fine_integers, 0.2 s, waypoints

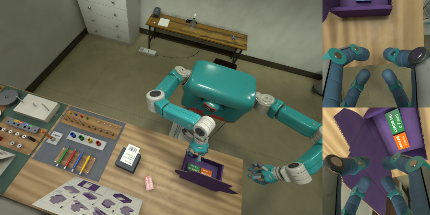R 509 -45 293, 22 16 -96, -35 93 7, 25, tips 0 -20 122, 18 0 121, 0 18 121, -19 0 121. L 466 279 203, 1 -38 -92, -74 -63 25, 28, tips 0 21 122, 21 0 122, 0 -21 122, -21 0 122. Base. Camera 793 -191 1077, -51 -11 -85, -34 94 8
50905,-4472,29300,-5091,28438,1711,2459,0,-1964,12171,1830,0,12119,0,1835,12119,-1882,0,12119,46628,27895,20332,25423,-11136,2352,2831,0,2103,12237,2058,0,12224,0,-2068,12211,-2072,0,12193,0,0,0

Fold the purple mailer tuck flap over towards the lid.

53120,-2721,30981,-8346,27172,1940,3021,0,-2260,12306,2306,0,12321,0,2219,12320,-2271,0,12339,51869,27317,20498,23760,-10584,3414,3064,0,2256,12317,2231,0,12302,0,-2234,12268,-2241,0,12275,24,0,0
